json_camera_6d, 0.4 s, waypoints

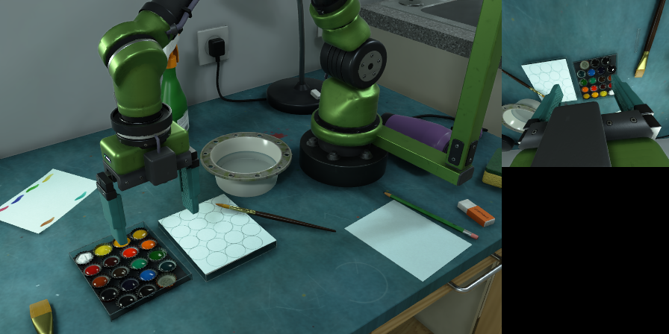R -125 65 651, 1 84 54, -80 33 -50, 94. Camera 525, -1 -84 -54
{"arm": {"position": [-0.125, 0.065, 0.651], "rotation": [0.600, 0.427, -0.677, -0.800, 0.329, -0.501], "gripper": 0.094}}

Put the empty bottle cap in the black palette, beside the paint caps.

{"done": true}
